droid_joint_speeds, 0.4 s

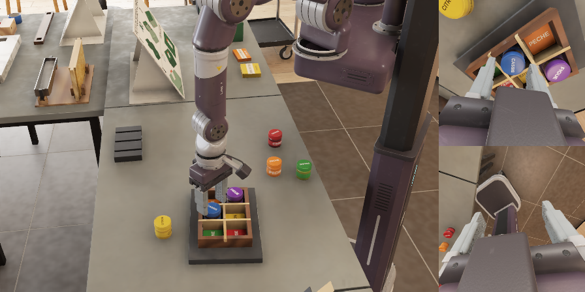R joints 36 2 36 127 -1 16 -12, 252 -326 1082, -1 0 -100, -38 -92 1, 94. L joints 68 53 29 96 -8 2 -74, 185 502 882, 0 1 -100, -25 -97 -1, 52. Torso joints 869. Base. Camera -292 1295 1707, 40 -71 -58, -87 -49 -1

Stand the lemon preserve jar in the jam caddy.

[0.00, 0.00, 0.00, 0.00, 0.00, 0.00, 0.00, 0.00, -0.21, 0.15, -0.33, -0.38, 0.25, 0.55, -0.04, 0.32, 0.000, 0.000, 0.000, 0.000]
